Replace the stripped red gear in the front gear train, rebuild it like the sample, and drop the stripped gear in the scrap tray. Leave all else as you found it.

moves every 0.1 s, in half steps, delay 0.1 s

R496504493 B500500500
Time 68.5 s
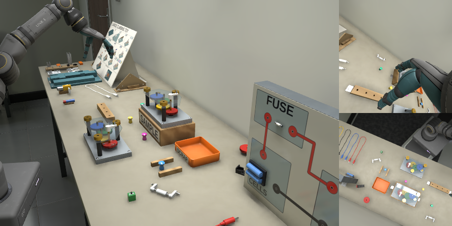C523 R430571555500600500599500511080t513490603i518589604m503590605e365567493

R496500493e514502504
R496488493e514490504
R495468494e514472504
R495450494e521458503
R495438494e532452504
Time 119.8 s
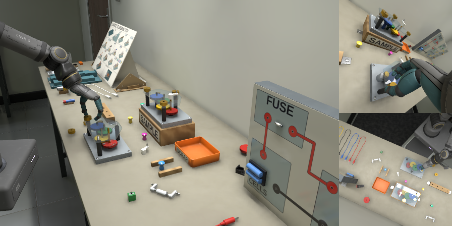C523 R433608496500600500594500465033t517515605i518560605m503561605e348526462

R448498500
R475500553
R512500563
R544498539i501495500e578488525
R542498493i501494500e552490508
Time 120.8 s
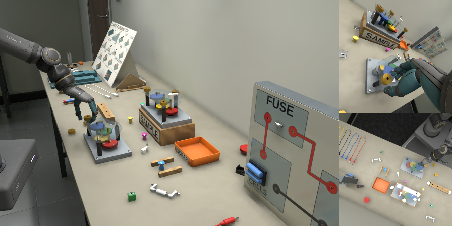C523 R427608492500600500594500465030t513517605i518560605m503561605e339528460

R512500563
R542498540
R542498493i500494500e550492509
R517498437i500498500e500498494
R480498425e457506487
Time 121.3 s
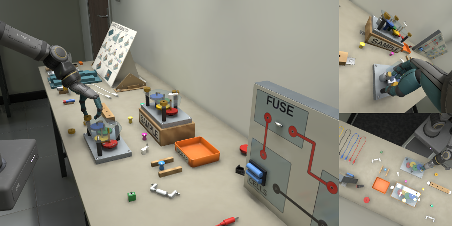C523 R433608498500600499594500465030t512518605i518560606m503561605e348526463

R447498454e443510486
R448498500i500501500
R475500553
R512500563
R542500540i500495499
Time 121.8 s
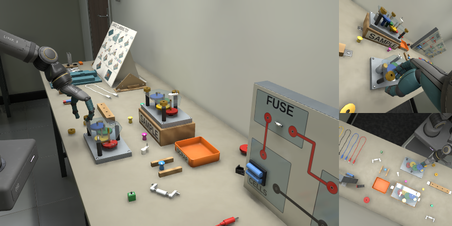C523 R427608496500600499594500465033t512518605i517566606m503561605e339528461

R542498493
R517498437
R480498425
R445498452
R446500499
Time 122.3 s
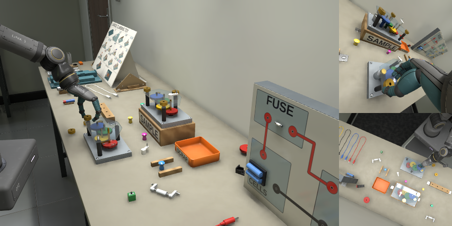C523 R431608492500600500594500465034t516514605i517560605m503561605e345526461

R475500553
R511500565e565492529
R544498541i501496500
R542498493i501495500
R517498437
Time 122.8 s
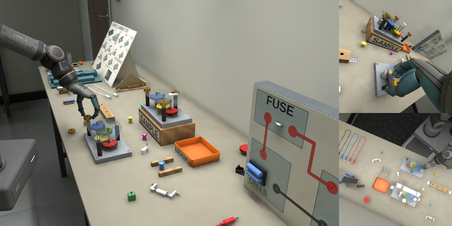C523 R431608500500600499594500465031t512518605i517561605m503562605e346527463

R480498425i501500500
R445498452i500501500
R442500484
R456500504
hold
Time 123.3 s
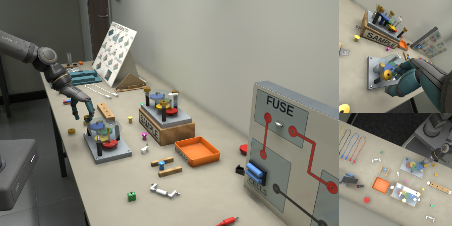C523 R426607492500600500594500465030t512518605i518561605m503561605e339528460

Ri500499500
hold
Ri500498500
R503500513
R514500546i500497500
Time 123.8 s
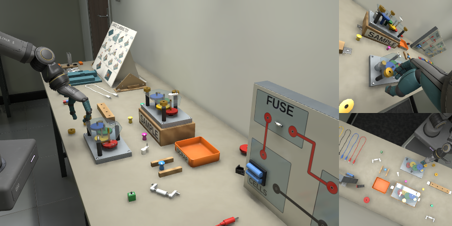C523 R425607492500600500594500465031t512518605i517562606m503560605e337528460

R531500560i501497499
R548500540i501493499
R540500500i501492499
R508500467i500499500
R477500461i500501500
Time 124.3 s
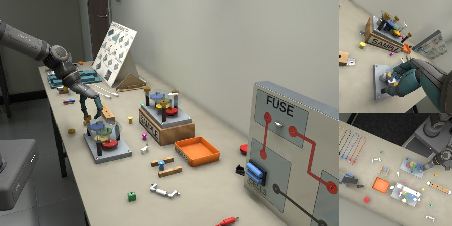C523 R433608499500600499594500465029t512518605i518558605m503561605e348526463

R471500472
hold
Ri500501500
Rt500506500i500496500m500495500
hold
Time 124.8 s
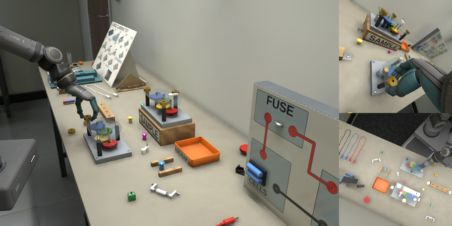C523 R430608496500600500594500465029t512518605i518560605m503560605e344527461

Rt500506500i500496500m500495500
Rt500503500i500496500m500495500
Rt500500499i500498500m500495500
Ri500501500m500497500
Rt501507498i500498499m500500499
Rt501514497i499494499m500499499
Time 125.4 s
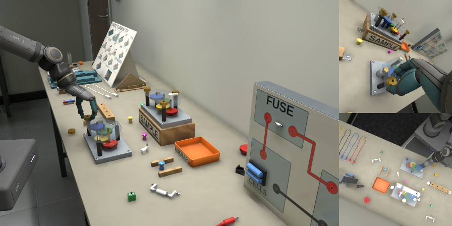C523 R430608496500600500594500465021t512521605i518556605m503553606e344527461

hold
Rt501511498m500497499
Ri500494498e523492493
Re537488479
Rt501511497e551484467
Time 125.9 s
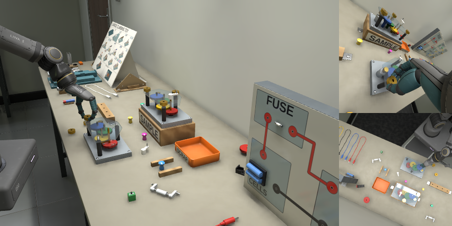C523 R430608496500600500594500465018t513524605i518555605m503554605e345526460

Ri500494498e555484463
R496500495e555486466
Rt501512497e553490470
Re549492474
Ri499493498m500497498e544494478
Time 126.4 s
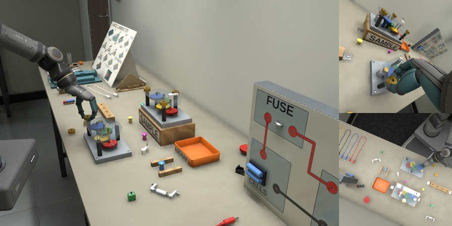C523 R430608496500600500594500465018t512524605i518556605m503554605e351524455

hold
R497496497t501513496e534496487
R497480497i500492498m501496499e519498489
R493462501e506498489
R479452515500496500500e495500494
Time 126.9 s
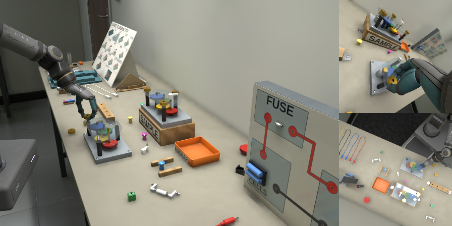C523 R430606496500600500594500465018t512525604i518556605m503554605e354523451

R462456536500492500500
R442474561500488500500t501513496i499491497
R426494580500488500500
R417516588500488500500
R416532589500488500500
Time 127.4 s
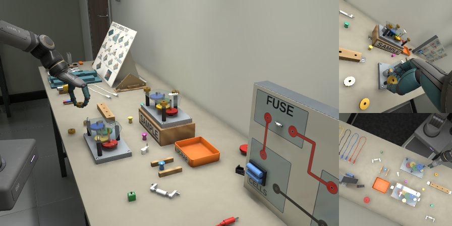C523 R420600506500600499596500471018t512525604i518556605m504554605e352523449

R417546585503488500500
R423560580503488500500
R431578570501490502500
R445590558500490500500
R462590538500492500500
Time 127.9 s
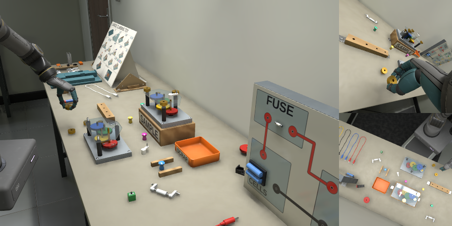C523 R405612524500600499598500479018t512525604i518556605m504554605e366524457

R476580521
R488560505
R494540500
R499520498
hold
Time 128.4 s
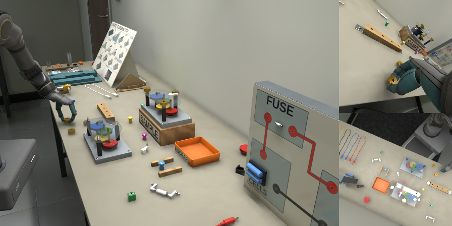C523 R401626528500600499598500482018t512525604i518556605m504554605e378530468

hold
hold
Rt501509498i500494499m500497499
Rt500503500i500498500m500499500
Rt500499500i500501500m500501500
Rt500499500i500501500m500502500
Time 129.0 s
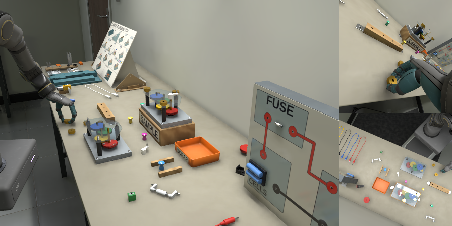C523 R401626528500600500598500482019t512524605i518556605m504555605e379530468

Rt500498500i500502500m500502500
Rt500498500i500503500m500503500
Rt500493500i500506500m500506500
Rt501493500i500506500m500507500
Ri500503500m500505500
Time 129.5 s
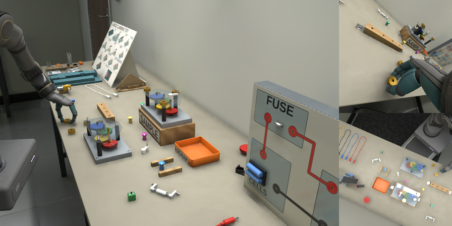C523 R401626528500600500598500482031t512518605i518562605m504561605e379530468

Ri500501500
hold
R497502497
R497498497
R497480497
R500458494500498500500t500497500i500503500m500503500
R511428485500492500500t500492500i500508500m500508500
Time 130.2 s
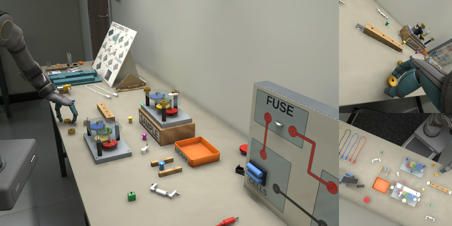C523 R401625528500600500598500482036t513515605i518563605m504563605e378530468

R525412473500484500500t500487500i500513500m500513500
R546410452500476500500t500483500i500517500m500517500
R562422434500472500500t500482499i500517500m500518500
R577438420500470500500t500486498i500513499m500514500
R584450414500470500500
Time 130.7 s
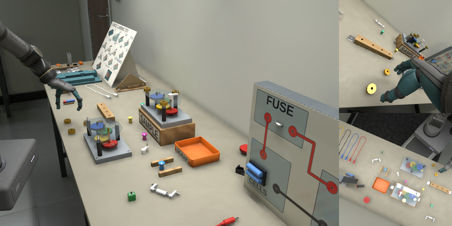C523 R407609522500600500600500493072t513497605i518582606m503582606e361523454

R589462410500468500500
R589470407502468499500
R589478404500468497500
R589486404499468498500
R591498403499468498500
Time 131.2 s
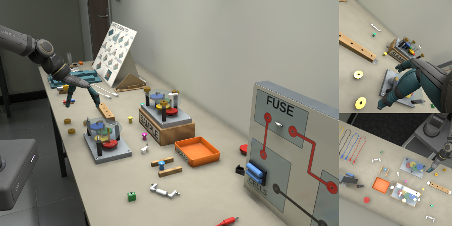C523 R426601504499600501599501516080t513489603i518588605m503589606e346524446

R587508409499468498500
R577520420499470498500
R559526436497474497500
R536530459497480497500
R516526478
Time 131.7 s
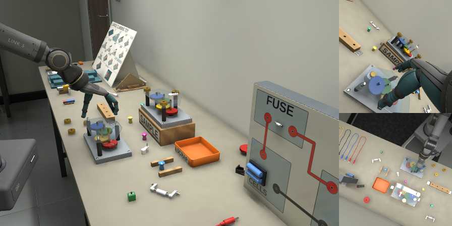C523 R443603487499600501593501537080t513489603i518588605m503589606e354523443

R502518490
R499510496500498500500
hold
hold
hold
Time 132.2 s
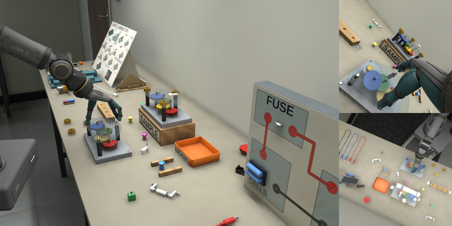C523 R445606484500600500591500542080t513489603i518588605m503589606e357523443

Ri500501499
Rt500497499i500505498m500502499
Rt500490495i500513493m500508495
Rt500484490i500520487m500515490
Rt500483488i500517488m500517488
R497500497t499488490i500512489m500514489
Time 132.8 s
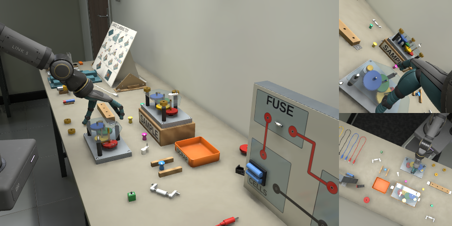C523 R445606484500600500591500542080t513478597i518601598m503599599e357523443

hold
Ri500503497m500504497
Rt501499498
R497504497t501503503i500497503m500497503
R497514497t501509507i500491507m500491507
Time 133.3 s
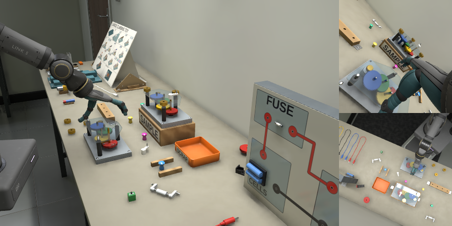C523 R445606484500600500591500542080t512469589i518610590m503611591e357523443

R497524497t500507507i500499501m500499500
R499530498t500503502i500498501m500499500
R499530498i500497503m500496503
R499526498t500499499i500496503m500496503
R497522497t500501501i500496504m500496504
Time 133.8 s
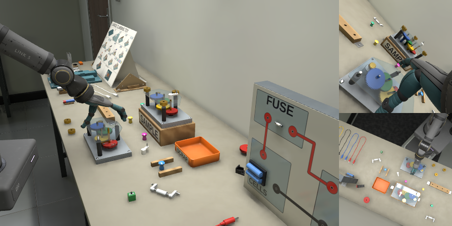C523 R445611484500600500591500542080t513475594i518604595m503605596e359523444

R497518497t500503502i500497503m500497503
R497514497t500503502i500497502
Rm500499500
Rt500502501i500496501m500498501
R499502496t500501500i500500499m500499500
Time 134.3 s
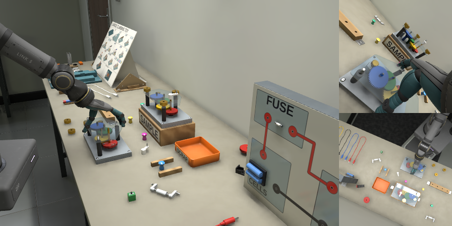C523 R445614485500600500591500542080t513478597i518599598m503601599e361523445

Ri500498501
Rt500503502i500496502m500498501
Ri500498502m500496503
Rt500504502i500497502m500496503
Rt500503502i500503499m500496503
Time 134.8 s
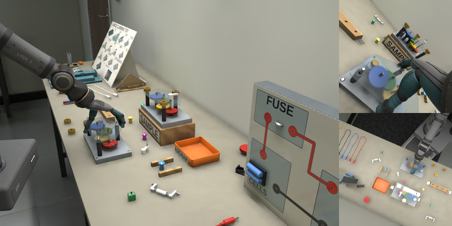C523 R445614484500600500591500542080t513481598i518596600m503597601e361523445

Rt500499499i500501500m500499500
Rt500502501i500497501m500499500
Rt500506502i500493503m500499500
Rt500509504i500492503m500497501
hold
Rt500508503i500493503m500497501
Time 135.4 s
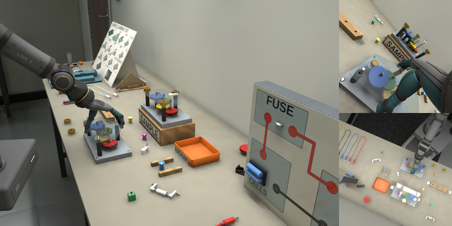C523 R445614484500600500591500542080t513483600i518595600m503594602e361523445

R497500500t501509503
hold
R497498500
R497494497
R497488497503500500500
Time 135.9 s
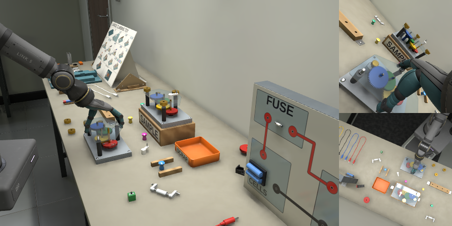C523 R445614485500600500591500542080t513484600i518595601m503593603e361523445

R497484497504500502500
hold
hold
R499498498
hold
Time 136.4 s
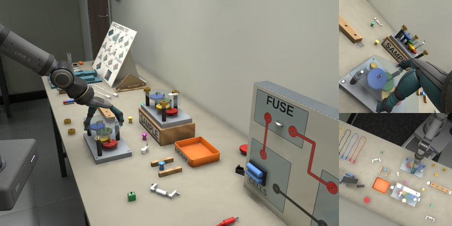C523 R445611485499600501591500542080t513485600i518595601m503594603e359523444

hold
R499498496
R502494496
R502488496
R500484497t499507502i499492503m500497501
R497480497
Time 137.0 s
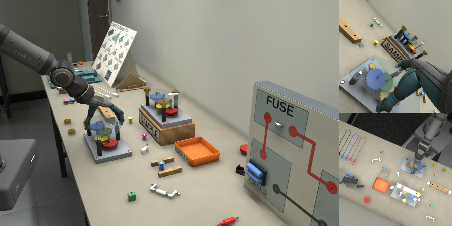C523 R446610485499600501591500542080t513485600i518595601m503594603e359523444

R497476497
R497472497
R497466497
R494458502
R487450509
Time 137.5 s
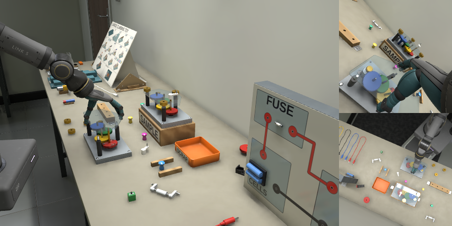C523 R446605485499600502591500542080t513485600i518595601m503593603e356523443

R468444533
R448444556
R429456577
R420474588
R415498592
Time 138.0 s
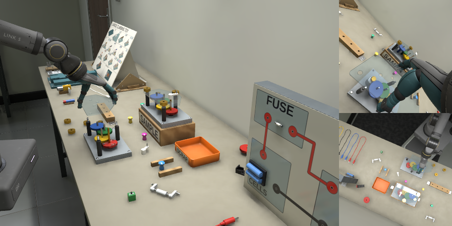C523 R439594493499600501591500542080t513485600i518595601m503593603e349524441

R415518595
R420538591
R423556585
R432576574
R442594561
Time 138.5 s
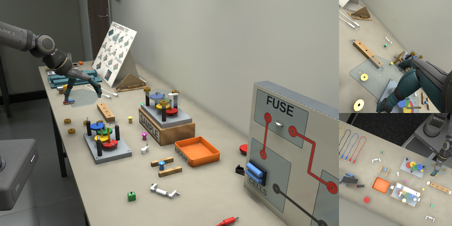C523 R422598513499600501591500542080t513485600i518595601m503593603e347524444

R457606545
R468608530
R480594517t499506502i500491503m500496501
R488576508
R494554500
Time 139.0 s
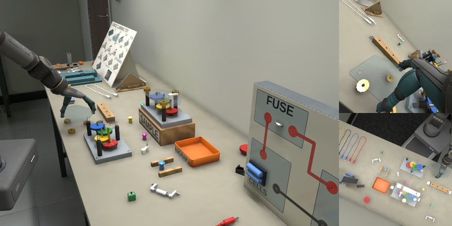C523 R414619523499600501591501542080t513485600i518595601m503593603e361523453

R496536498
R497520497
hold
hold
hold
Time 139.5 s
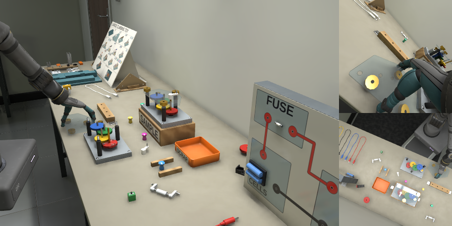C523 R413627523499600501591500542080t512484600i518594601m503593603e369524455

Rt500505501i500495502m500498500
Rt500502501i500498501m500499500
Rt500499500i500501500m500501500
Rt500498499i500501499m500501499
Rt500498499i500501499m500502499
Rt499498498i500502498m500503498
Rt500496497i500506496m500507496
Rt500495497m500507496
Rt500497497i500503498
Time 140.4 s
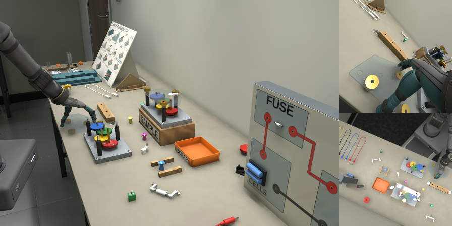C523 R413627523499600501591500542080t512480598i518599598m503597601e369524455

Rt500499499m500502498
R499498498
R499482498
R500460497t501502502i500497502m500497502
R507432486t501508505i500492505m500492506
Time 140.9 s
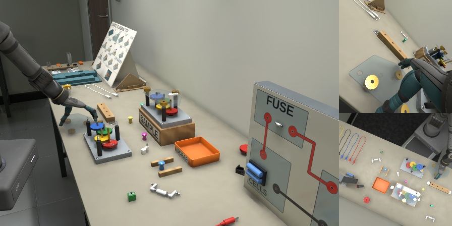C523 R413626523499600501591500542080t512477596i518602596m503602598e368524455

R515412474499498498500t500512507i500488507m500489507
R532408454499496498500i500489507m500488506
R546414437500494500500t500507504i500489505m500487503
R560432419500492500500t500508502i500489502m500488501
R568448410500492500500t500512502i500491501m500488500
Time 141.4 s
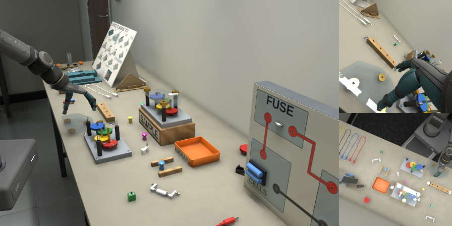C523 R418610517500600501590500543080t512488603i518589604m503588605e351523449

R574468402499492498500t500510501i500490500m500494500
R574486399499492498500t500506500i500495500m500495500
R571508404t500504500i500495500m500496500
R561528415496494498500t500504500m500497500
R541546441i500497500m500499500
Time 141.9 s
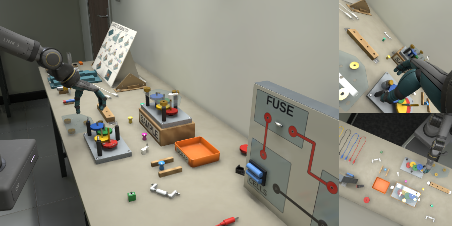C523 R433603498499600501588500548063t513501605i518576605m503576605e350524442

R521556466t500507500i500495500m500498500
R507550486499498498500t500503500i500497500m500497500
R500538494t500502500i500498500m500498500
R499520496t500506500i500495500m500496500
R497510497t500501500i500501500m500499500
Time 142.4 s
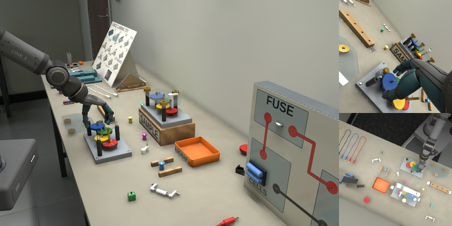C523 R439613491500600500587500550053t513506605i518571605m503572605e357523444

Ri500501500
hold
Ri500501500
Rt500502500i500497500m500497500
Rt500504500i500495500m500495500
Ri500495500m500495500
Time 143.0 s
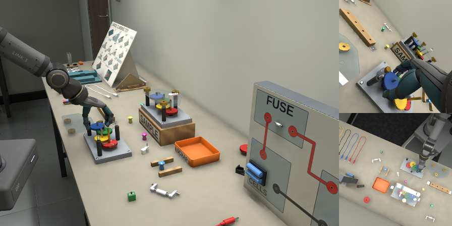C523 R439614491500600500587500550049t513508605i518570605m504570605e358523445

Rt500504500i500495500m500495500
Rt500504500i500495500m500495500
Rt500499500i500501500m500495500
Rt500503500i500499500m500499500
Rt500507499i500496499m500499499
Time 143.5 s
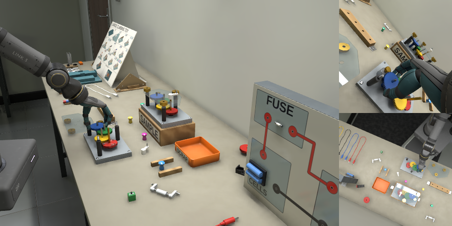C523 R439614491500600500587500550043t513510605i518566605m503565606e358523445

Rt501512499i500492499m500498499
Rm500497499
R497498497t501512498i499492499m500495499
R499482496
R497460497
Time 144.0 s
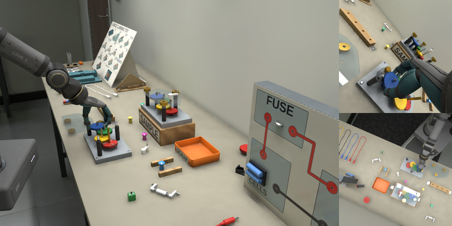C523 R439614491500600500587500550040t513512605i518565605m503565605e358523444

R500438500500504500500i500492499
R502428506500508500500
R511436528500520500500
R522452553500532500500
R531478576500540500500
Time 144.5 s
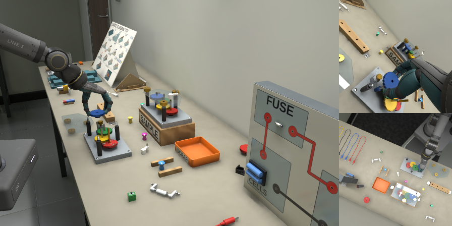C523 R440601493500600499590500544040t513512604i518565605m503565605e352523443

R536500591502544499500
R537522595502546499500
R537542592503546497500
R533564578503542497500e611530570
R525580560503536497500
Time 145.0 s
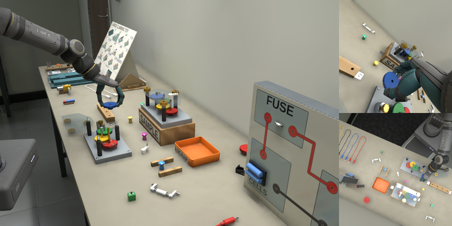C523 R448604512499600499599501514040t513512604i518565605m503565605e368524453

R513580536502524499500
R505572515
R500560503502506499500
R497554497
R497546497
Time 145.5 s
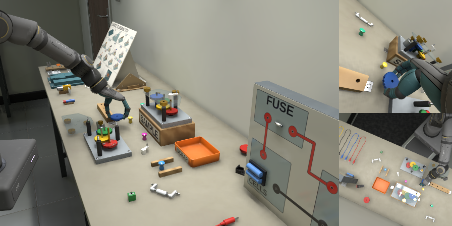C523 R451619519500600500600500500040t513512604i518565605m503565605e380529463

R497536497
R497522497
hold
hold
hold
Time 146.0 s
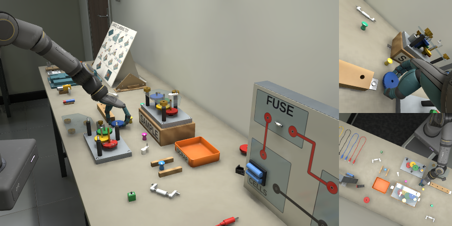C523 R451625519500600500600500499040t513512604i518565605m503565605e383531465

Rt500508499i500494499m500496499
Rt500503500i500498500m500499500
Rt500499500i500501500m500501500
Rt500499500i500502500m500502500
Rt500499500i500502500m500502500
Rt500498500i500503500m500503500
Rt500495500i500505500m500506500
Rt500494500i500506500m500507500
